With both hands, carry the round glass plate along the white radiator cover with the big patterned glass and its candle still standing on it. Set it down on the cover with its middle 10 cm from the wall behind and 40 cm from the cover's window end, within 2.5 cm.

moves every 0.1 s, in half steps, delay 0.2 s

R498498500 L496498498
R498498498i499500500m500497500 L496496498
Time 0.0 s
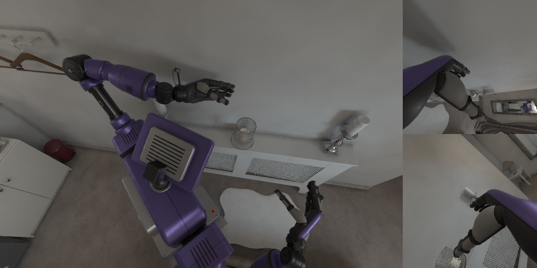C559 R617763318480499598598497520168t526482716i537682718m507683719r478684713l451681680e527859200 L526686425594511468475459412168t526519716i537318718m507317719r478316713l451319680e331651444

Ri496500500m500466497r500482502l500496502
Ri493500499m501423474r501428488l503461511
Ri492500499m503408433r503398448l510407492
Ri494501499m503437427r504418408l513397443
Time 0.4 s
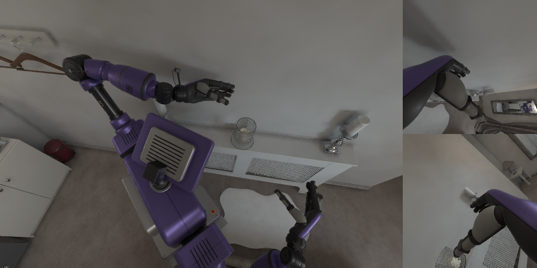C559 R617763318480499598598497520153t526482716i532682718m507639712r478651713l452667686e527859200 L526686425594511468475459412168t526519716i537318718m507317719r478316713l451319680e331651444

Rm503476451r503465423l508438421
Ri499500500m501494482r501495462l502486441
Rm501499489l500501479
Rm500500492r501500497l502500496
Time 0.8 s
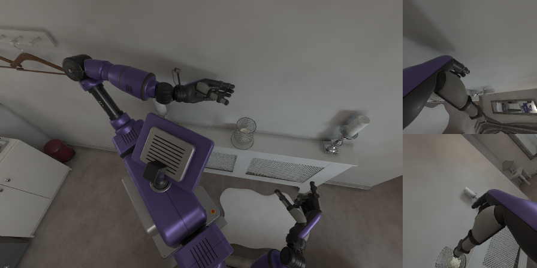C559 R617763318480499598598497520122t526481716i527683717m511576638r482570619l462566613e527859200 L526686425594511468475459412168t526519716i537318718m507317719r478316713l451319680e331651444

Rl501500497
hold
hold
Rl500501498
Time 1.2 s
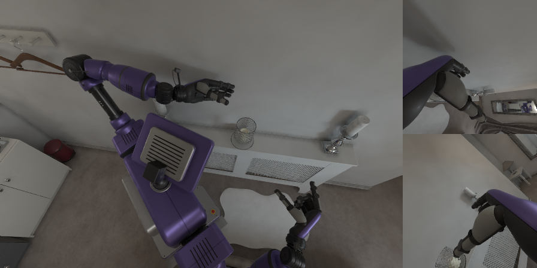C559 R617763318480499598598497520122t526481716i527683717m511576630r483570616l463567607e527859200 L526686425594511468475459412168t526519716i537318718m507317719r478316713l451319680e331651444

Lt519488504i501491497m500497500
Lt574444498i503474488m500482497r499490497l499498499
Lt602392470i507451471m500446484r497479493l494489493
Lt573357434i509441455m501429467r494450475l486477482
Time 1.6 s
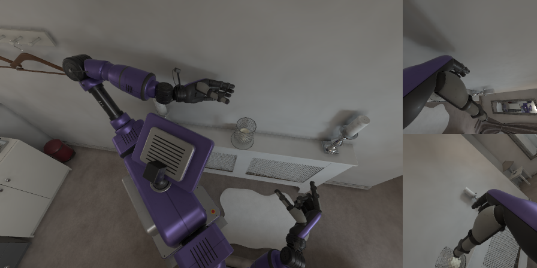C559 R617763318480499598598497520122t526481716i527683717m511576630r483570616l462568605e527859200 L526686425594511468475459412165t559500720i538308715m507310719r478313712l451319680e331651444

Lt495359420i506459466m501451473r494454474l484476479
Lt463410445i503483483m501478483r495462471l486474474
Lt475469482i501493492m500489490r498487488l493489488
Lt497501503i497503503m500498498r499497497l497496495
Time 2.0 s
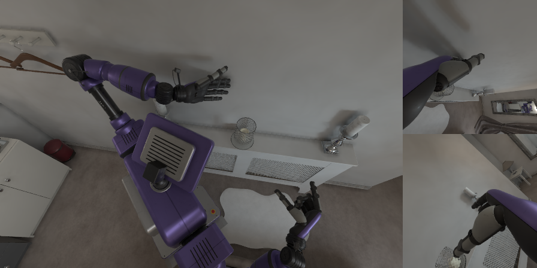C559 R617763318480499598598497520122t526481716i527683717m511576630r483570616l462568605e527859200 L526686424594511468475459412052t612327634i545257680m508241688r471258682l434294660e331651444

Lt497521516i491550535m498544526r501532523l499505504
Lt481542521i483608547m499637522r505610531l506555526
Lt461563513i489634530m503671457r511661476l521619503
Lt444574492i497601503m505620421r511629417l527626448
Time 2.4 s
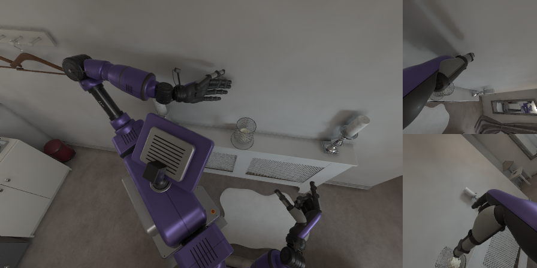C559 R617763318480499598598497520122t526481716i527683717m511576630r483570616l462568605e527859200 L526686425594511468474459412010t597345651i533312716m506304717r472302706l433308672e331652444

Lr508555419l514572425
Lt474529492i501517496m501505480l510516449
Lt490506495i500506498m500501490r500501489l504500483
Lt495504497i500504499m500500491r500499493l502499493
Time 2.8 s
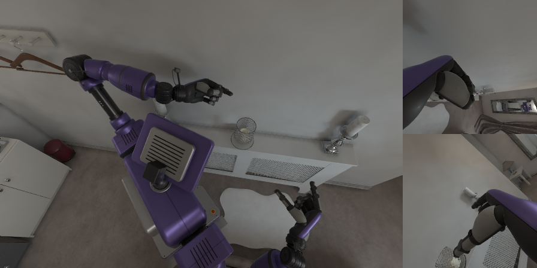C559 R617763318480499598598497520122t526481716i527683717m511576630r483570616l462568605e527859200 L526686425594511468475459412000t542418644i530412719m511424639r483431623l460433611e331651444

Lm500500494l501499497
Lt499503499
hold
R498498500
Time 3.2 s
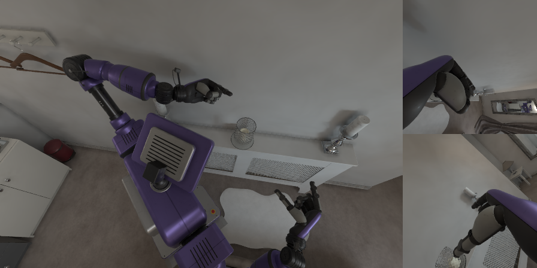C559 R617763318480499598598497520122t526481716i527683717m511576630r483570616l462568605e527859200 L526686425594511468475459412000t537422641i530416718m511424630r483430616l461432605e331651444

R496498506500498502500
R491500513500496504500
R488500523500496506500
R486500535499494510500
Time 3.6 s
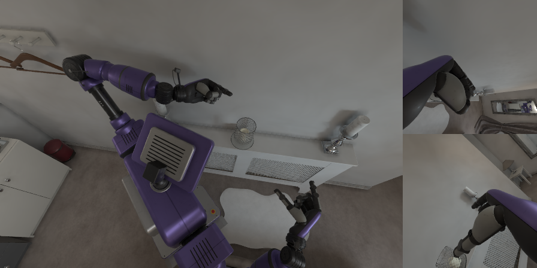C559 R616764320478499598598498522122t526481716i527683717m511576630r483570616l462568605e528858200 L526686425594511468475459412000t537423640i530416718m511424630r483430616l461432605e331651444

R481500545499492512500
R475502552499490514500
R470506560497490518500e543488519
R466506566495490520500e549484519
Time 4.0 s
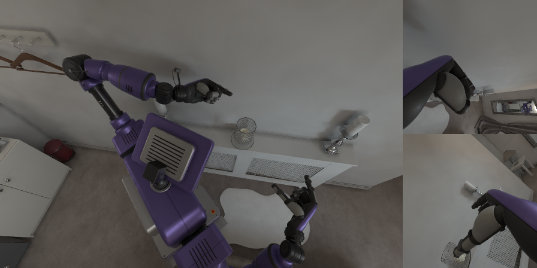C559 R612764329472497596596507528122t526481716i527683717m511576630r483570616l462568605e532858204 L526686425594511468475459412000t537423640i530416718m511424630r483430616l461432605e331651444

R461508572493488522500e553484523
R457512575493488522500e556484530
R455516579490490523500e558482530
R451520581488490525500e560478530
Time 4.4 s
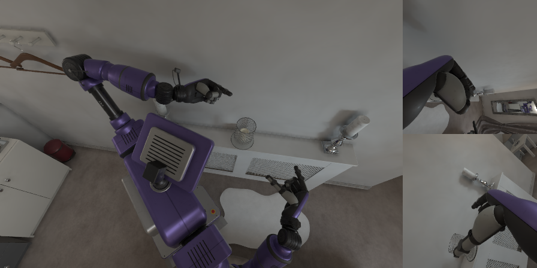C559 R604766345464495593590523536122t526481716i527683717m511576630r483570616l462568605e541855207 L526686425594511468475459412000t537423640i530416718m511424630r483430616l461432605e331651444

R447520581486490525500e562474530
R443526578482492525500e564470530
R441532574480494525500e564470532
R441538570480496525500e562468530
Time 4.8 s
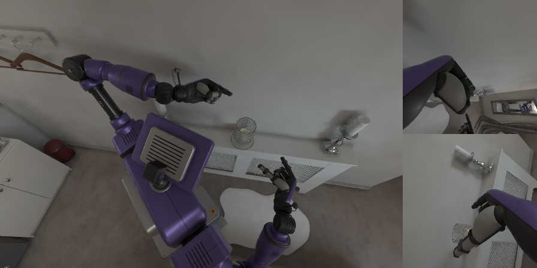C559 R593771363458495591581544539122t526481716i527683717m511576630r483570616l462568605e551851212 L526686425594511468475459412000t537423640i530416718m511424630r483430616l461432605e331651444

R442544566478498525500e562464530
R444546561477500523500e562462530
R446550555475502520500e562460530
R451554547475504518500e560458528
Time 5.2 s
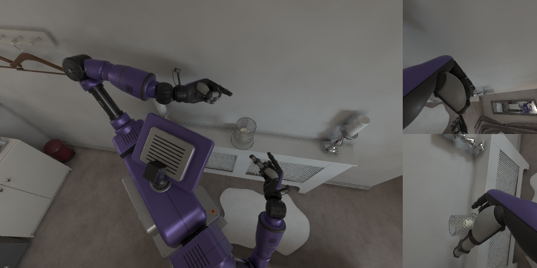C559 R581781378458499591570564533122t526481716i527682717m511576630r483570616l462568605e561846217 L526686425594511468475459412000t537423640i530416718m511424630r483430616l461432605e331651444

R455556539475506518500e558458526
R460558531477508517500e555458524
R466560524477508515500e553458523
R471558518477510513500e549458523
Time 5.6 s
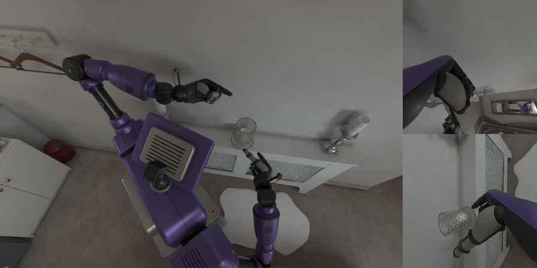C559 R572794388463508592561577518122t526481716i527683717m511576630r483570616l462568605e571839221 L526686425594511468475459412000t537423640i530416718m511424630r483430616l461432605e331651444

R475556512477510511500e545458523
R480554507479510509500e541460521
R486552503482512507500e539462517
R490548499482512507500e535466516
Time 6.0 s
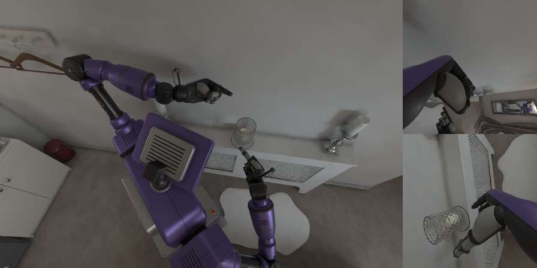C559 R567807391470518594554584501122t526481716i527682717m511576630r483570616l462568605e579832224 L526686425594511468475459412000t537423640i530416718m511424630r483430616l461432605e331651444

R492540497484510505500e531468516
R494536494486508503500e527472514
R494532494488508503500e523476512
R498524494492508503500e517480509
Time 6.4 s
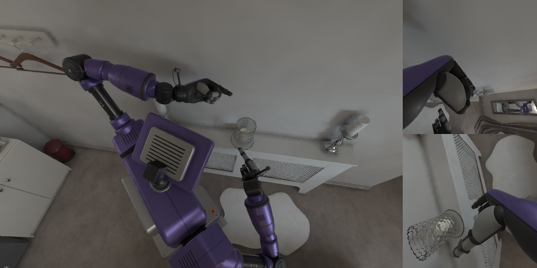C559 R567817391479526594550585488122t526481716i527682717m511576630r483570616l462568605e584826226 L526686425594511468475459412000t537423640i530416718m511424630r483430616l461432605e331651444

R498516496494506502500e515482509
R498514496494502502500e511486509
R498508496e505490508
R498502498498500500500e504496506
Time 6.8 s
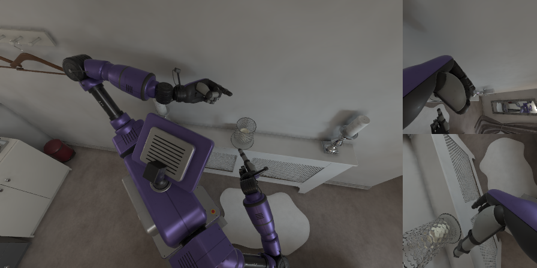C559 R567822390484530594548586481122t526481716i527682717m511576630r483570616l462568605e587823227 L526686425594511468475459412000t537423640i530416718m511424630r483430616l461432605e331651444

R498498498498500500500
hold
hold
hold
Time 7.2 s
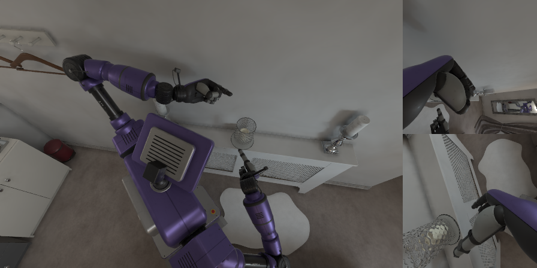C559 R567823390484531594548586480122t526481716i527682717m511576630r483570616l462568605e587822227 L526686425594511468475459412000t537423640i530416718m511424630r483430616l461432605e331651444

hold
R496498498
hold
R496498498
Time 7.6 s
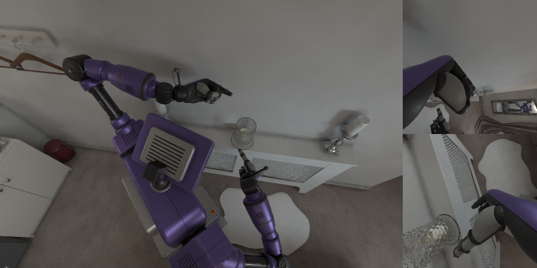C559 R567823390483531594548585480122t526481716i527682717m511576630r483570616l462568605e587822227 L526686425594511468475459412000t537423640i530416718m511424630r483430616l461432605e331651444

hold
hold
hold
hold
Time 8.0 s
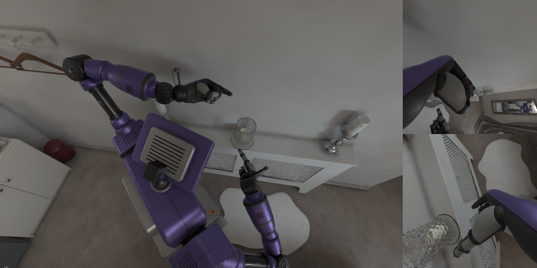C559 R567823389483531594548585480122t526481716i527682717m511576630r483570616l462568605e587822227 L526686425594511468475459412000t537423640i530416718m511424630r483430616l461432605e331651444

hold
hold
hold
hold
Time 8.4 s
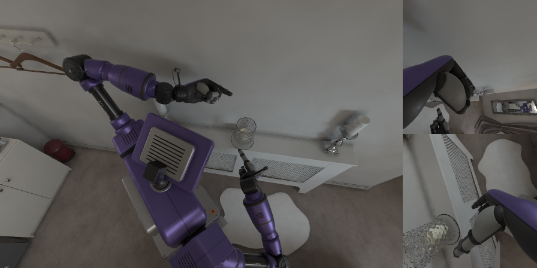C559 R567823390483531594548585480122t526481716i527682717m511576630r483570616l462568605e587822227 L526686425594511468475459412000t537423640i530416718m511424630r483430616l461432605e331651444

hold
hold
hold
hold
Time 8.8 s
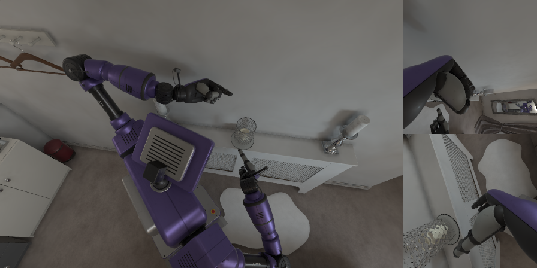C559 R567823389483531594548585480122t526481716i527682717m511576630r483570616l462568605e587822227 L526686425594511468475459412000t537423640i530416718m511424630r483430616l461432605e331651444

hold
hold
hold
hold
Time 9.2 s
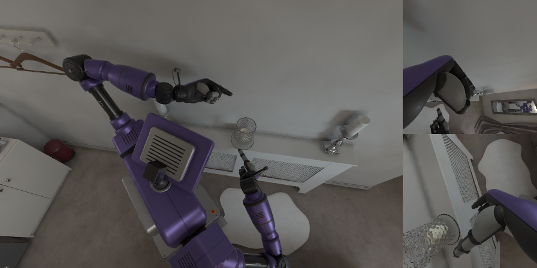C559 R567823389483531594548585480122t526481716i527682717m511576630r483570616l462568605e587822227 L526686425594511468475459412000t537423640i530416718m511424630r483430616l461432605e331651444

hold
hold
hold
hold
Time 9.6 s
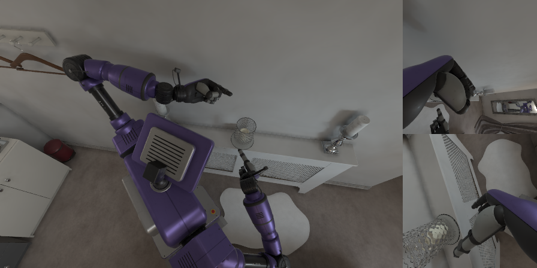C559 R567823389483531594548585480122t526481716i527682717m511576630r483570616l462568605e587822227 L526686425594511468475459412000t537423640i530416718m511424630r483430616l461432605e331651444

hold
hold
hold
hold
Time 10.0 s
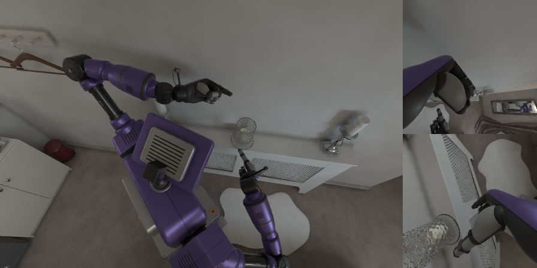C559 R567823389483531594548585480122t526481716i527682717m511576630r483570616l462568605e587822227 L526686425594511468475459412000t537423640i530416718m511424630r483430616l461432605e331651444

hold
hold
hold
hold
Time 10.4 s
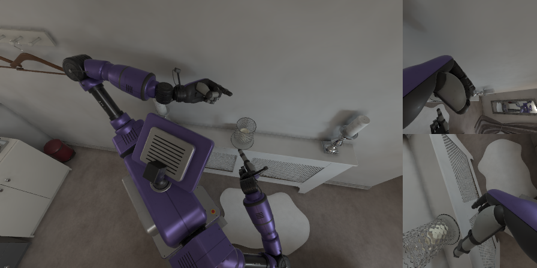C559 R567823389483531594548585480122t526481716i527682717m511576630r483570616l462568605e587822227 L526686425594511468475459412000t537423640i530416718m511424630r483430616l461432605e331651444

hold
hold
hold
hold
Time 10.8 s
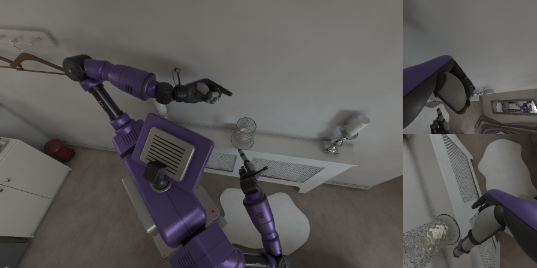C559 R567823389483531594548585480122t526481716i527682717m511576630r483570616l462568605e587822227 L526686425594511468475459412000t537423640i530416718m511424630r483430616l461432605e331651444

hold
hold
hold
hold
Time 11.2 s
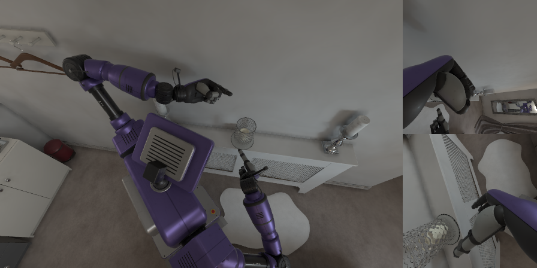C559 R567823389483531594548585480122t526481716i527682717m511576630r483570616l462568605e587822227 L526686425594511468475459412000t537423640i530416718m511424630r483430616l461432605e331651444

hold
hold
hold
hold
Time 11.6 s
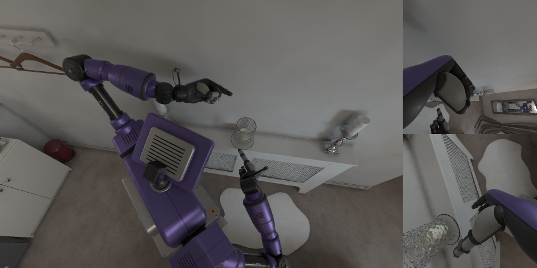C559 R567823389483531594548585480122t526481716i527682717m511576630r483570616l462568605e587822227 L526686425594511468475459412000t537423640i530416718m511424630r483430616l461432605e331651444

hold
hold
hold
hold
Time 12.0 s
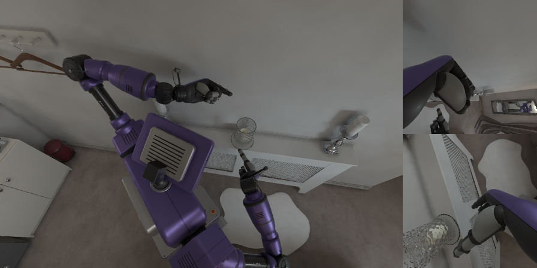C559 R567823389483531594548585480122t526481716i527682717m511576630r483570616l462568605e587822227 L526686425594511468475459412000t537423640i530416718m511424630r483430616l461432605e331651444

hold
hold
hold
hold
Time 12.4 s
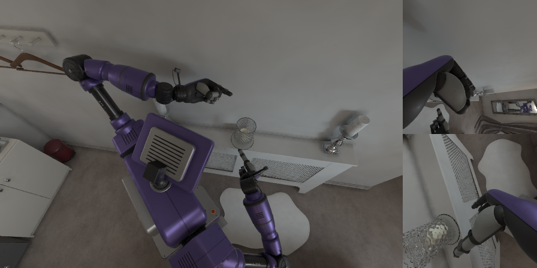C559 R567823389483531594548585480122t526481716i527682717m511576630r483570616l462568605e587822227 L526686425594511468475459412000t537423640i530416718m511424630r483430616l461432605e331651444

hold
hold
hold
hold
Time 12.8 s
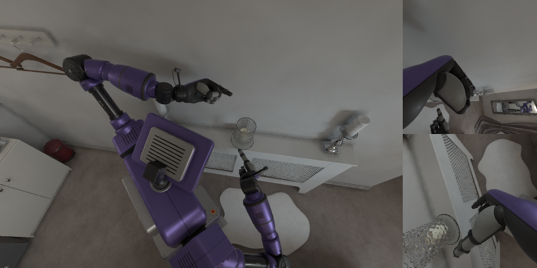C559 R567823389483531594548585480122t526481716i527682717m511576630r483570616l462568605e587822227 L526686425594511468475459412000t537423640i530416718m511424630r483430616l461432605e331651444

Rt500501500i500496501 L494490498502500498500
Rt500509501i500484502 L482454493509504491500e514516539
Rt500513502i500482502 L469416488517508483500e498542560
Rt500515501i500486501 L458396495525508482500e487540545
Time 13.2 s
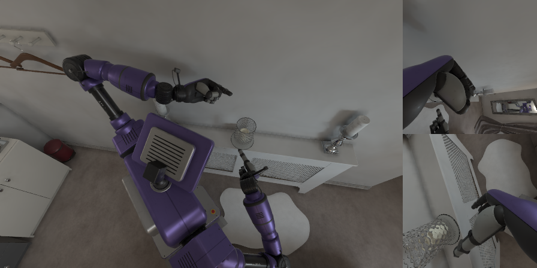C559 R567823389483531594548586480114t526485717i527675719m511576630r483570616l462568605e587822227 L525682424594509467473463411000t537423640i530416718m511424630r483430616l461432605e329654446

Rt500512500i500488500 L456392497531508484500
Rt500510500i500489500 L450392501535504486500
Rt500511500i500490500 L437400510537498488500
Rt500512500i500489500 L421410517537494488500
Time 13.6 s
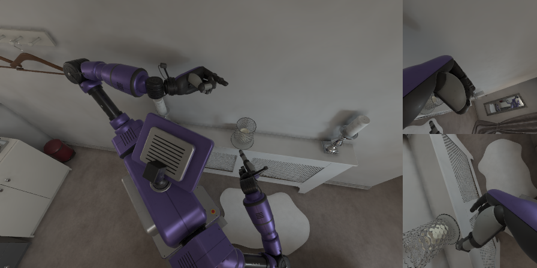C559 R567823389483531594548586480087t527502718i527655720m511576630r483570616l462568605e587822227 L516660424593507464465487407000t537423640i530416718m511424630r483430616l461432605e319663449

Rt500510500i500489500 L411420520535488490500
Rt500510500i500489500 L404432522532482494500
Rt500510500i500488500 L402438522532478496500
Rt500510500i500488500 L401442520530476496500
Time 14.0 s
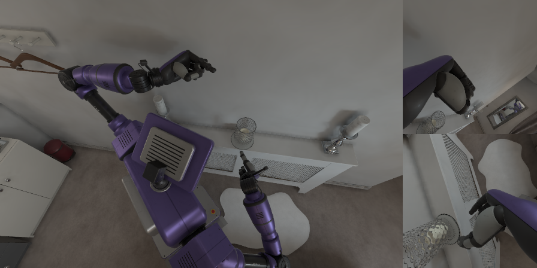C559 R567823390483531594548586480066t527516718i527641720m511576630r483570616l462568605e587822227 L498644429596511473471514405000t537423640i530416718m511424630r483430616l461432605e305675447

Rt500510500i500495500 L400444522528474496500
Rt500510500i500494500 L403442518528474494500
Rt500510500 L405440516528472494500
Rt500502499i500494499m500500499r500500499l501501499 L407440518528472494500
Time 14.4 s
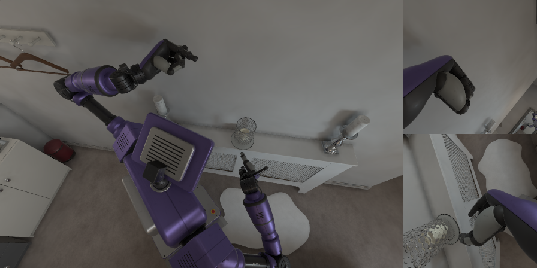C559 R567823390483531594548586480048t527529718i527631720m511576630r483570616l462568605e587822227 L478632434599513492488536408000t537423640i530416718m511424630r483430616l461432605e294686443

Rt501512498i501484497m500500496r500501496l501501496 L407442520528472494500
Rt500501500i500498500m500500501r499500500l500500499 L404448524530474494500
R498498500t500512499i500492499m500500498r499501498l500500498 L402454526530476496500
Rt499498501i499508501m500501503r500500502l500500502 L398462526530478498500e485546513
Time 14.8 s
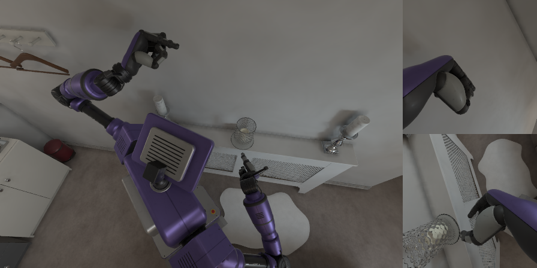C559 R567823389483531594548586480032t527539717i528619718m511576627r483570613l463569602e587822227 L458620440599508513506556418000t537423640i530416718m511424630r483430616l461432605e287695439

L394468521530478500500e488556523
Ri499507501 L397478519528478500500e496560534
Rt500498500 L401486518526480500500e502560536
L409494512522484501500e507558541
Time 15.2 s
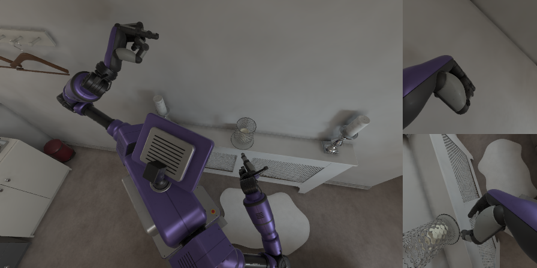C559 R567823389483531594548586480038t526538718i527627719m511577630r483570615l462569604e587822227 L436613446596504528516574435000t537423640i530416718m511424630r483430616l461432605e283712445

L416500505516486501500
L418502501514486501500
L418506495514488503500e538544563
L417512489512488505500e564534590
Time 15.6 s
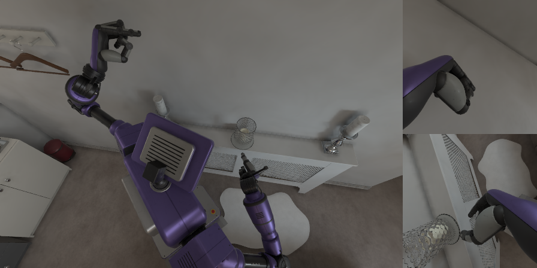C559 R567823389483531594548585480039t526537717i527627719m511577630r483570615l462569604e587822227 L418613448593499537521583448000t537423640i530416718m511424630r483430616l461432605e285729455

L413518482512488505500e582520597
L408520470512488505500e571514579
L403524456514490505500e549512547
L403530444514490507500e521514521
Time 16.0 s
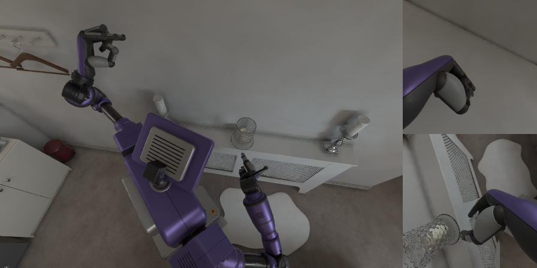C559 R567823390483531594548585480039t526537717i527627719m511577630r483570615l462569604e587822227 L399616445590496543524588459000t537423640i530416718m511424630r483430616l461432605e302737476

L408532436514492505500e508508507
L416534430512492505500e494508496
L421534425512494503500
L427534419514494503500
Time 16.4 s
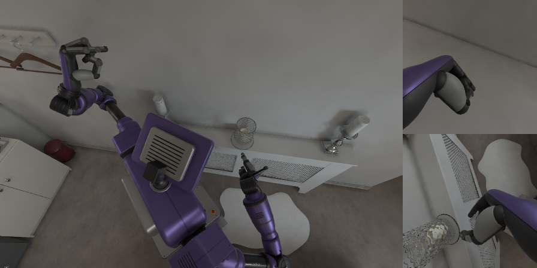C559 R567823390483531594548585480039t526537717i527627719m511577630r483570615l462569604e587822227 L380623433587491548525592471000t537423640i530416718m511424630r483430616l461432605e304740478

L429532415514496501500
L432532411514498501500
L434530410516502501500
L436530410516504503500
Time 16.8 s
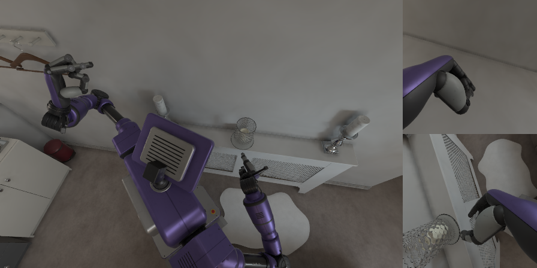C559 R567823390483531594548586480039t526537717i527627719m511577630r483570615l462569604e587822227 L365630415585484550528595483000t537423640i530416718m511424630r483430616l461432605e296743470

L435530414518504503500
L435532418520506501500
L439532426520510501500
L448528441516510501500
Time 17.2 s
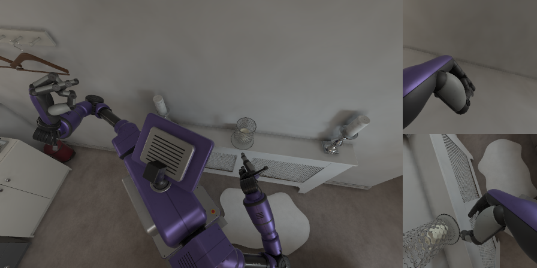C559 R567823389483531594548586480039t526537717i527627719m511577630r483570615l462569604e587822227 L352637396586478547527596495000t537423640i530416718m511424630r483430616l461432605e290748464

L461520455512510503500
L480510475508506503500
hold
hold
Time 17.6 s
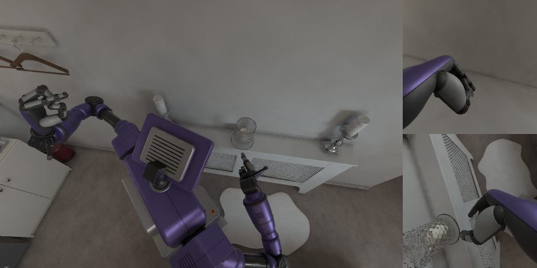C559 R567823389483531594548585480039t526537717i527627719m511577630r483570615l462569604e587822227 L343641386588474540527596503000t537423640i530416718m511424630r483430616l461432605e290749464

hold
hold
hold
L494498496
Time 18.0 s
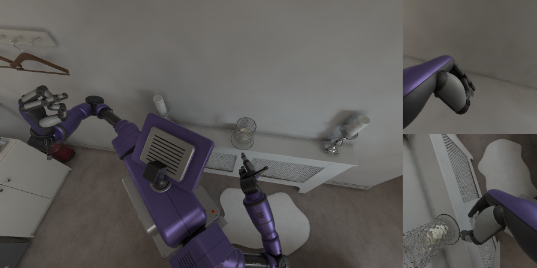C559 R567823390483531594548585480039t526537717i527627719m511577630r483570615l462569604e587822227 L344641387588475540526596503000t537423640i530416718m511424630r483430616l461432605e291749465

L492498495
hold
hold
hold
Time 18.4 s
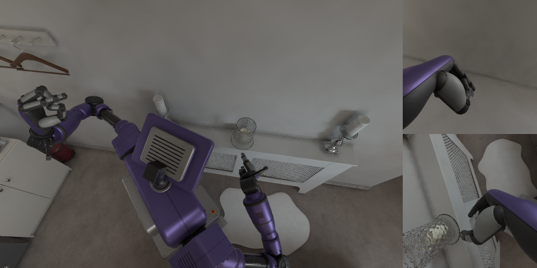C559 R567823390483531594548585480039t526537717i527627719m511577630r483570615l462569604e587822227 L343641386588475540526597503000t537423640i530416718m511424630r483430616l461432605e290749464

L498498498
hold
Re496496500 L496500498e519490523
R498500498e494492496 Le522482527
Re493488492 Le524472530
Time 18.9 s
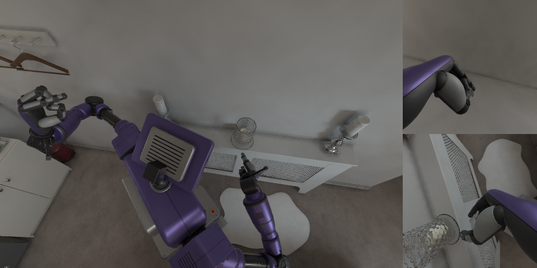C559 R567823390483531594548585480039t526537717i527627719m511577630r483570615l462569604e587822227 L343641386588475540526596503000t537423640i530416718m511424630r483430616l461432605e290750464

Re491486491 Le526468532
Re489480489 Le526462532
Re487476489 L498500498e528458532
Re487474489 Le528452534
